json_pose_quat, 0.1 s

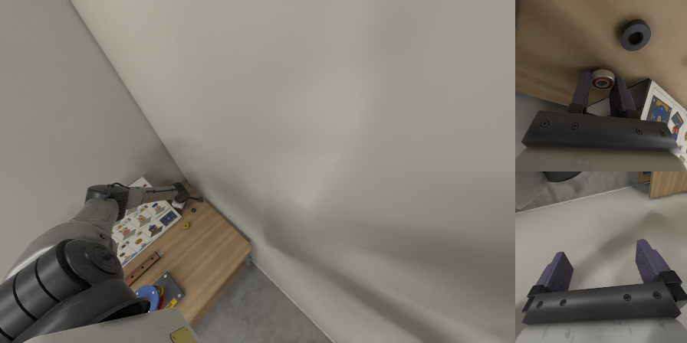R 189 -193 792, 0 0 -100, 0 100 0, 94. L 227 630 23, -12 21 -97, -86 -51 0, 31. Base. Camera 213 47 960, 41 37 -83, 67 -74 0
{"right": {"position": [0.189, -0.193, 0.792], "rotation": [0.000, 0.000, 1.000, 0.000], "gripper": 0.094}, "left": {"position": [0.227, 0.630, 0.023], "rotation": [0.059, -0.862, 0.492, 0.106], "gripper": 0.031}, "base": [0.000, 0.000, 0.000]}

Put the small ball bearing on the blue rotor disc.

{"left": {"position": [0.227, 0.632, 0.055], "gripper": 0.025}}
